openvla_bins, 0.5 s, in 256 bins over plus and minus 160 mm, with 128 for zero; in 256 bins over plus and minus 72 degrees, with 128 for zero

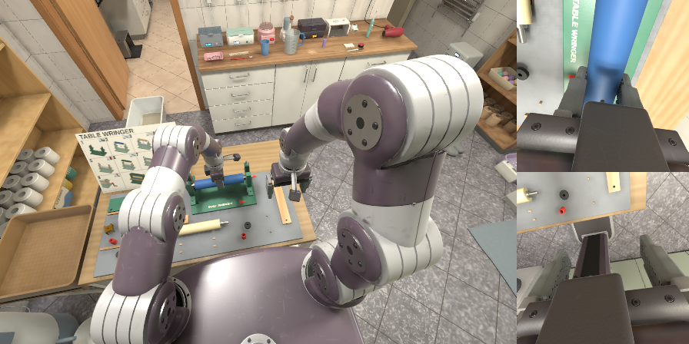R 85 56 662, 0 56 83, 98 -15 10, 94. L -167 40 947, -1 55 83, -19 -82 54, 41. Base. Camera 1810, 0 -56 -83

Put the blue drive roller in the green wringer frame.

128 128 128 128 128 128 255 128 145 153 128 128 128 85 128 128 128
